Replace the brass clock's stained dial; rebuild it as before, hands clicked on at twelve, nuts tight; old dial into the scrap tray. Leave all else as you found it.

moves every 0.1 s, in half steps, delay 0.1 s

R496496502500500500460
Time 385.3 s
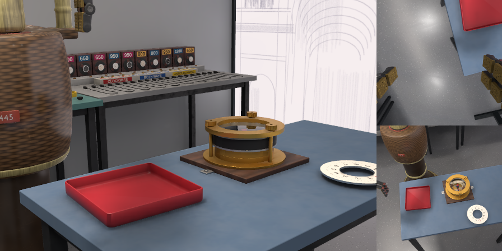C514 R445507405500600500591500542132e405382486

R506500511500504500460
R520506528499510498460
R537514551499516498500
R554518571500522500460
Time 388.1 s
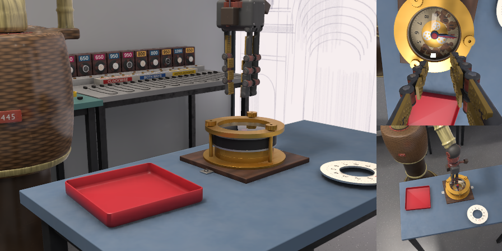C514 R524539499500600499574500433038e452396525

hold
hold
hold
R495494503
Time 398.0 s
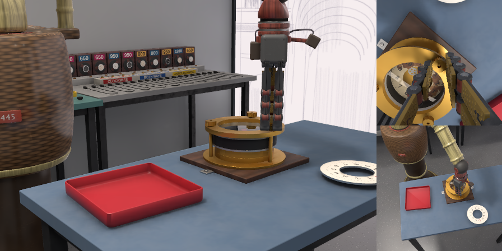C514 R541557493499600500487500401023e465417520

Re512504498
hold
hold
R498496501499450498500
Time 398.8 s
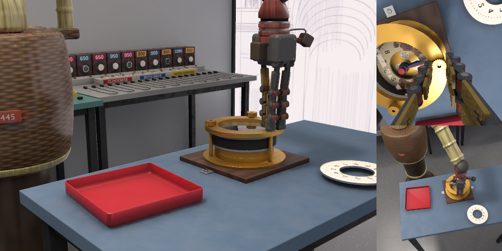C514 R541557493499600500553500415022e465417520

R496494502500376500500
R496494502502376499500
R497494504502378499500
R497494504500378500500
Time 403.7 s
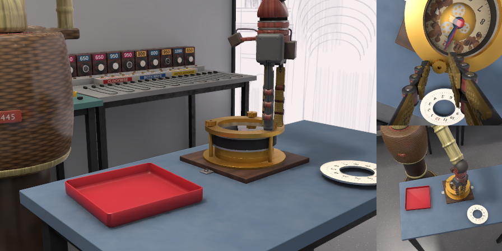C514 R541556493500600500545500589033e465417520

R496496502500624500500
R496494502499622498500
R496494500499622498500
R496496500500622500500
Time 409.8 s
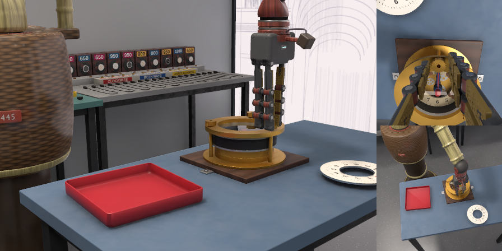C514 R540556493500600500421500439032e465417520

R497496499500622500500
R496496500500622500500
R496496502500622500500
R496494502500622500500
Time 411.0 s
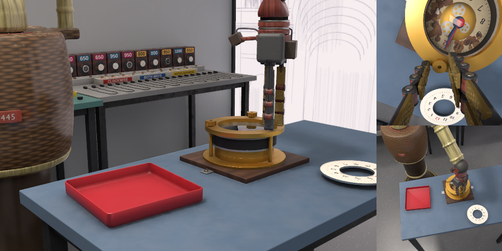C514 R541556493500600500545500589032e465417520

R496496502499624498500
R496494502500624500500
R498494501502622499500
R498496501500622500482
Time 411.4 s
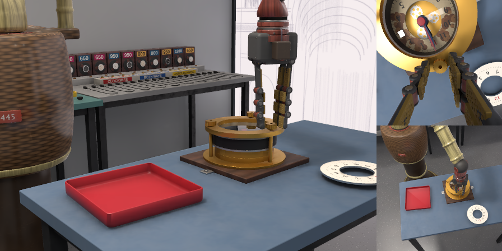C514 R540556493500600500598500520032e464416520

R496496500500622500500
R496496502500614500500
R496496502499574498500
hold
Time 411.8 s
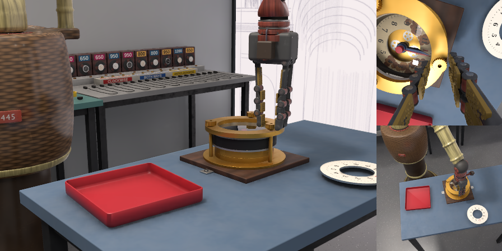C514 R541556493500600500579500438032e465417520

R496496502500504500500
hold
hold
hold
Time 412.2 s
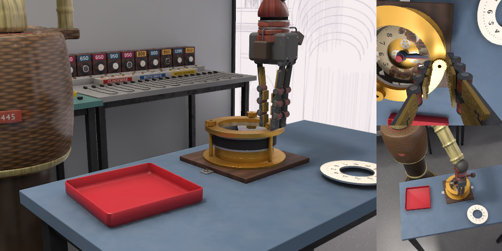C514 R541556493500600500570500429023e465417520

R496494502500454500500
R496494502500408500500
R496494502500388500500
R496492502500388500500
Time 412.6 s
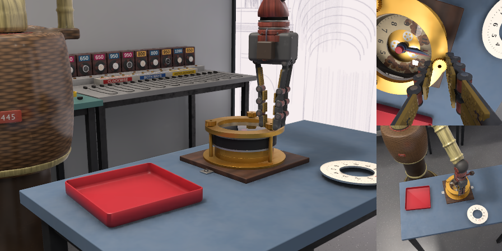C514 R541556493500600500589500455023e464417520

R496492502500388500500
R496492502500388500500
R495492503500386500500
R495490503500386500500
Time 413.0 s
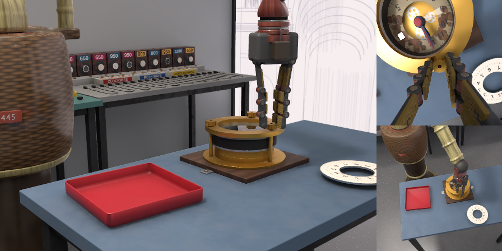C514 R541556493500600500594500535023e464416520

R495490503500388500500
R495490503501388502500
R495490503499388503500
R495488503498394501500
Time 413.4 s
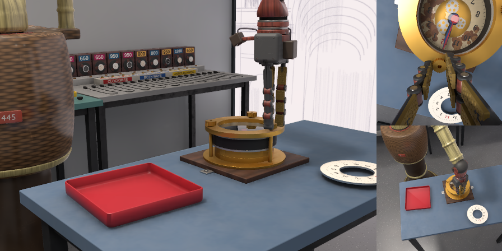C514 R541556493501600500538499593022e464416520

R495488503500432500500
hold
hold
hold
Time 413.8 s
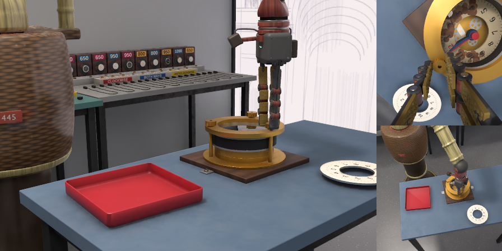C514 R541556493501600500488500599022e464416520

R495488503500454500500
R495488503500408500500
R495488503499390503500
R495488503498390501500
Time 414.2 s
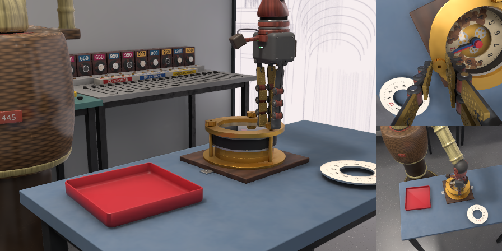C514 R541556493501600501457500590022e464416520

R494488501500388500500
R492488502500388500500
R494488501498388501500
R494488501498388501500
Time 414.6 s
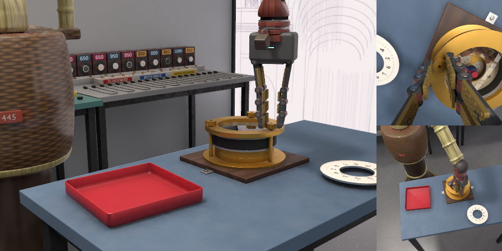C514 R541556493500600501405500531022e464416520

R494488501500388500500
R494488501501388502500
R494494501499388503500
R498500501498396501500
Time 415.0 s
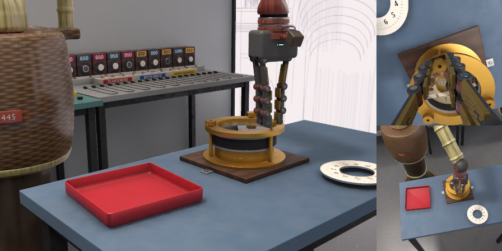C514 R541555493501600500408501461022e464416520

R500500500500434500500
R498500501500474500500
hold
hold
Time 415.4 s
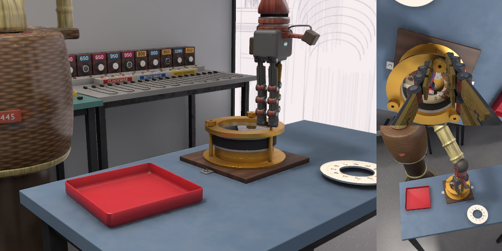C514 R540554493499600500447500415022e464416520

R498492501
R497484499500508500500
R501472490500540500500
R503466480500576500500
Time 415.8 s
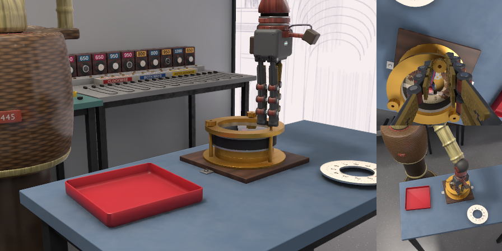C514 R541554493499600500446499416022e464416520

R506472469500596500500
R511484462499604498500
R515496456499606498500
R516504455499606498500
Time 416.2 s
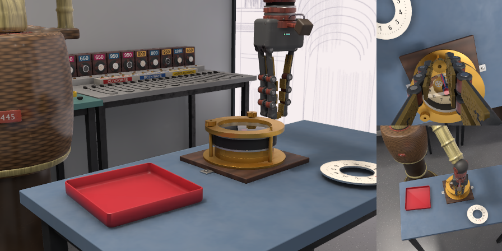C514 R542549487499600500406499465022e464416518

R510514460500606500500
R510524467499606498500
R506532474499606498500
R503542480499606498500
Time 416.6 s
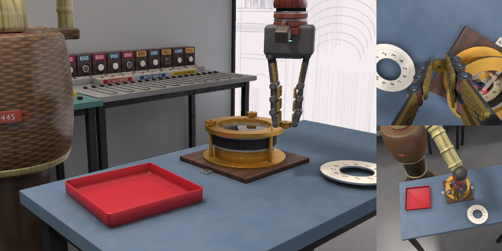C514 R546552479499600501405499532022e465422513

R503548485500606500500
R502550487500606500500
R500552491499606498500
R499550494499604498500
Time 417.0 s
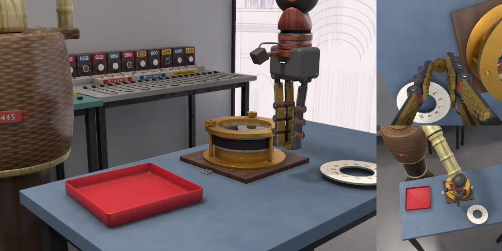C514 R547563474499600501464499593022e468432510

R498546496499598498500
R497540499499586498500
R496530502499552498500
R496520502500520500500
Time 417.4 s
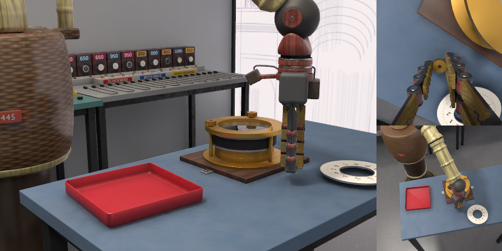C514 R548574473500600500534500594022e470440508

R498510501
R496506500
R496502500
hold
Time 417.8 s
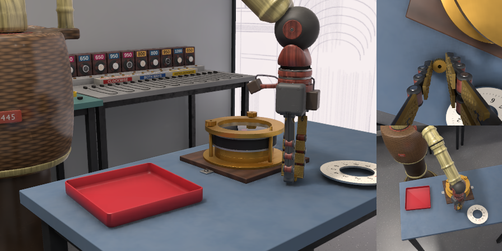C514 R548578473500600500542500591022e471444508

hold
R496494502500500500512
hold
hold
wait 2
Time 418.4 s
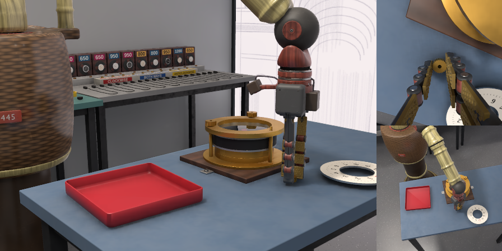C514 R548579473500600500542500591022e471444508

hold
hold
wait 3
R496492502
R496486502
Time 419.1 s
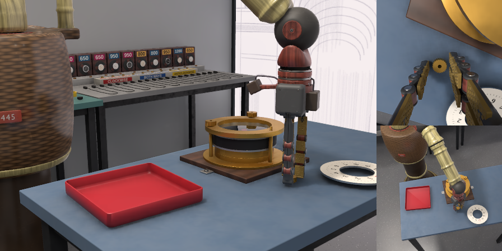C514 R548578473500600500542500591035e471444508

R498478501
R496472502500504500503
R496454502500528500500
R496432505500558500500
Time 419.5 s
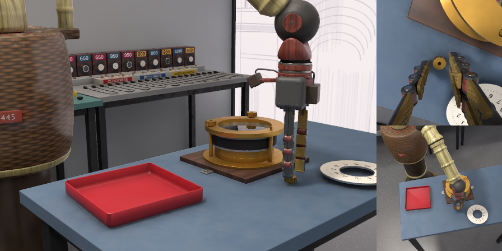C514 R547574473500600500545500589035e470441508

R495410512499582498500
R491404521500596500500
R489410533500602500500
R484428550501602502500
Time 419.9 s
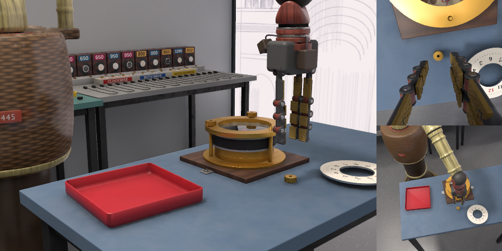C514 R547559475501600499583500555038e467428511

R480458572503602501500
R476480590502604499500
R472494599501604502500
R473494601501604502500
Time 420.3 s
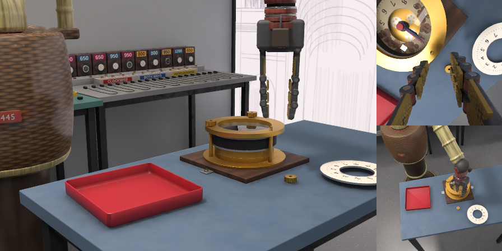C514 R543549492501600500596499474038e464415519

R473496601500604500500
R472496599500602500500
R471496598502602499500
R473498589502596499500
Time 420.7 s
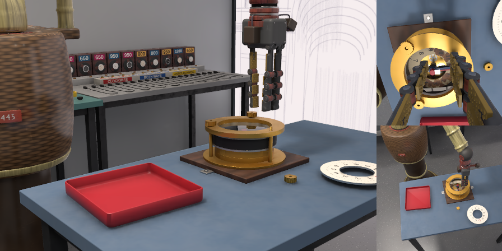C514 R538549510500600499560499420038e462408530

R480500568502574499500
R486500546503550501500
R491502521503526501500
R497498506
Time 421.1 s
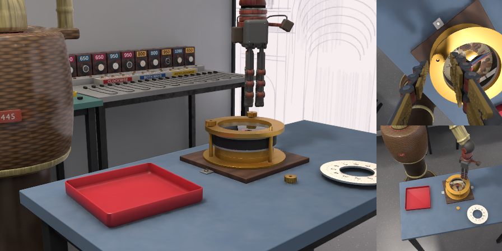C514 R534550526500600500507500400038e460405538

hold
R496494502500500500500
R496496502
hold
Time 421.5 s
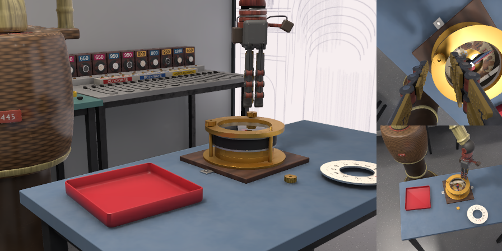C514 R534550526500600500505500400038e460405538

R498498501
R498506501
R498516501
R496522502
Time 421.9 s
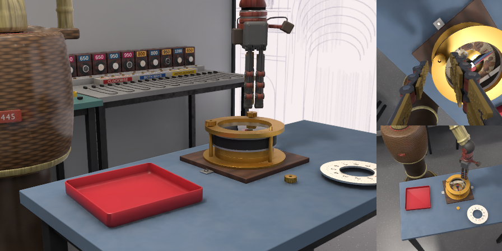C514 R535551526500600500505500400038e461406538

R496522502500500500477
R496516502
R498510501
hold
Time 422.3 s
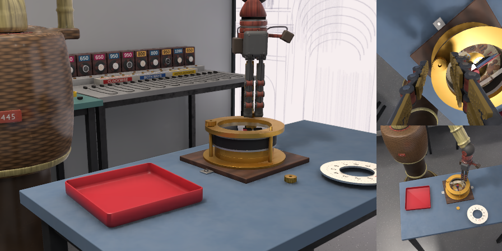C514 R535556526499600500505500400037e463409538

R496498500
hold
hold
hold
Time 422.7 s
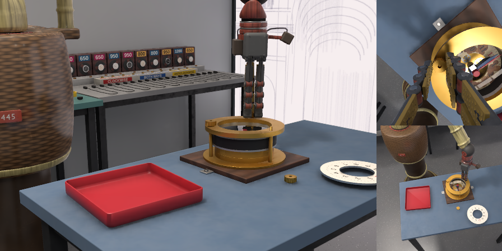C514 R535557526500600500505500400023e463410538

hold
R496496502500450500500
R496496502500400500490
R496496502500378500500
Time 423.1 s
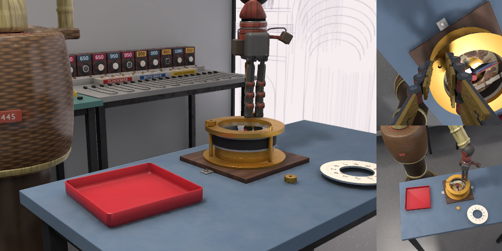C514 R535557526500600500518500402022e463410538

R496496502499378498500
R496496502499378498500
R496496502500376500500
R496496502500376500500
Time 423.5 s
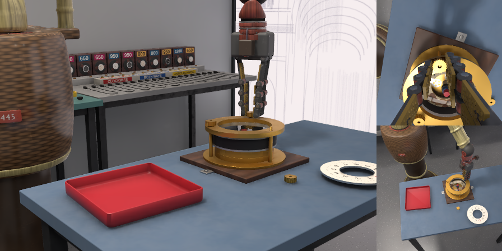C514 R535557526500600500593500462022e463409538

R496496502500378500500
R497496504500378500500
R496496505500378500500
R496496505500378500500
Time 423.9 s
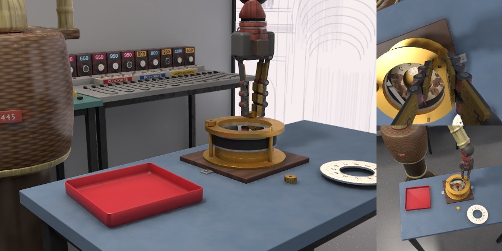C514 R535557526500600500587500549022e463409538

R496496505500378500500
R495496503500376500500
R493496504500376500500
R493496504498378501500
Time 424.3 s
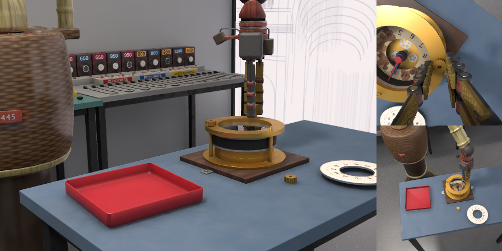C514 R535557526501600500527500596022e463409538

R493496504498378501500
R493496504499378503500
R493496504499378503500
R492494502500378500500
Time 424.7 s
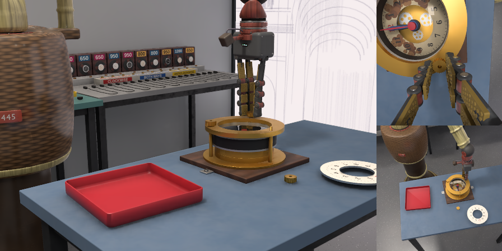C514 R535557526500600500433500574022e463409538

R492494502500376500500
R492494502498376501500
R494494501498378501500
R494494501500378500500
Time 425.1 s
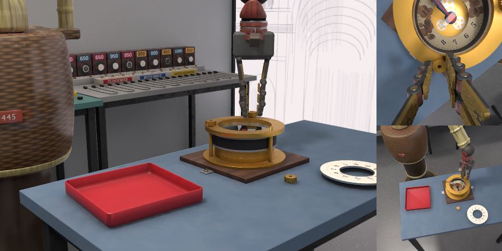C514 R535557526500600500400500494022e463409538

R494494501500378500500
R494494501498378501500
R494494501498386501510
R496494500500424500500
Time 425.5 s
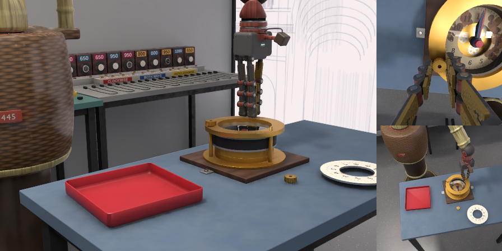C514 R535557526500600500442500419022e463409538

R496494500500468500500
hold
hold
hold
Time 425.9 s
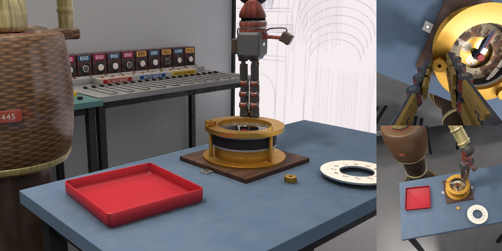C514 R534556526500600500463500407027e462409538

Re524504498
R498498501
hold
hold
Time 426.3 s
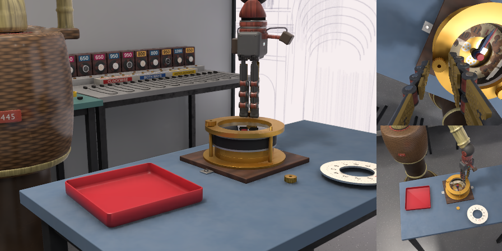C514 R535557526500600500462500407032e463409538

hold
R496496502500550500500
R496496502500600500500
R498496501500620500500
